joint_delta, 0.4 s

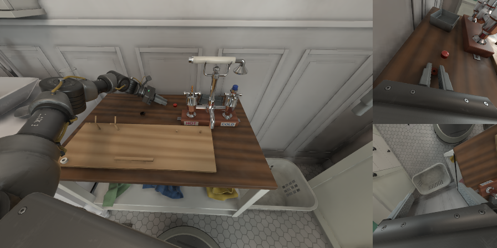R joints -27 146 44 97 -83 48 134, 473 -360 272, 0 0 -100, 0 100 0, 110. L joints 89 42 -109 52 -26 56 -120, 712 322 15, 27 -80 -53, -95 -32 0, 18. Torso joints 579. Base. Head 16 44. Camera 129 23 459, 69 20 -70, 28 -96 0

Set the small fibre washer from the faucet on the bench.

R500500500499500500500500 L498500501500501499500515 B500500500
